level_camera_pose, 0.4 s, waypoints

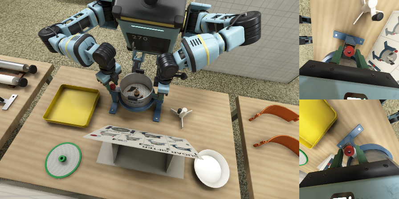R -151 647 467, 0 100 0, 63 0 78, 39. L 97 647 425, 0 100 0, -12 0 -99, 39. Base. Camera 803, 5 85 52, 100 -6 0
R462662367500600500563500578039 L524662356500600500488500401039 B500500500

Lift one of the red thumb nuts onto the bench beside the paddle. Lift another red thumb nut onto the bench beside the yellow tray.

R462662367500600501597500523039 L524662357499600499429499430039
